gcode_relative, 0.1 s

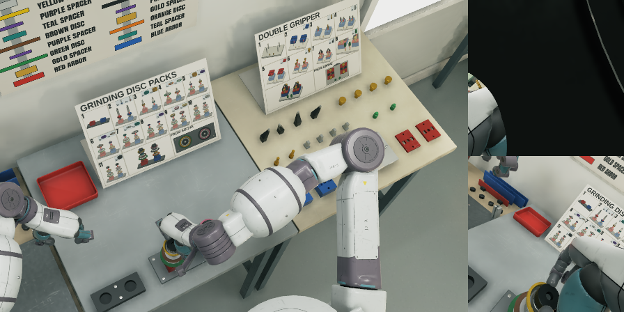R 560 50 149, -1 2 -100, 99 16 -1, 16, tips 23 32 133, 26 83 135, 9 55 79. L 679 307 215, 0 1 -100, 41 91 1, 29, tips 24 -24 133, 25 -92 135, 9 -54 92. Base. Camera 86 334 1676, 36 -33 -87, -50 -86 11

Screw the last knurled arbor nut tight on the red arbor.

T1 G91 G1 X0.0 Y0.0 Z0.0 A0.0 B0.0 C0.0 S1.3
T2 G91 G1 X0.0 Y0.0 Z0.0 A0.0 B0.0 C0.0 S28.7
M100 (base) 0.0 0.3 0.0
